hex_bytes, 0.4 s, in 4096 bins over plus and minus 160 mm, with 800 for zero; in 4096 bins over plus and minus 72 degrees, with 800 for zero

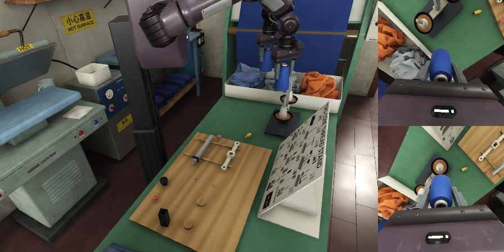R 373 456 999, 0 100 0, -96 0 -28, 53. L 353 445 1191, 0 100 0, -96 0 -27, 52. Base. Camera 756, -5 57 82, 100 9 0

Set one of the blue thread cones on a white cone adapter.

7DA7E28C88047F77FF9AF7EA7FA8048008008009C7800800800
